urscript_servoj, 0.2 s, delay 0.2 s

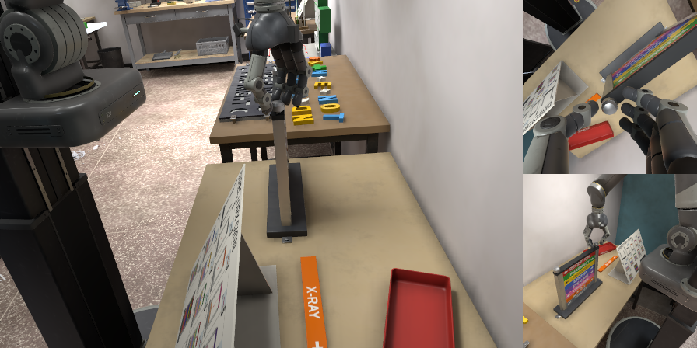R joints 3 15 19 123 -20 51 -48, 477 106 346, 0 0 -100, 57 82 0, 38, tips 0 -32 176, 30 29 178, 0 30 179, -30 29 178. Torso joints 892. Base. Camera 610 -715 623, -19 86 -48, 98 17 -9
servoj([0.0499, 0.2618, 0.3298, 2.1412, -0.3561, 0.8848, -0.8379])
rq_move(191)
set_thumb([0.000, -0.032, 0.176])
set_index([0.030, 0.029, 0.178])
set_middle([0.000, 0.030, 0.179])
set_ring([-0.030, 0.029, 0.178])
set_torso([0.892])
set_base([0.000, 0.000, 0.0000])

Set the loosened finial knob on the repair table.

servoj([-0.0717, 0.2546, 0.1940, 2.1403, -0.2993, 0.8811, -0.0711])
set_thumb([0.000, -0.033, 0.176])
set_ring([-0.030, 0.030, 0.178])
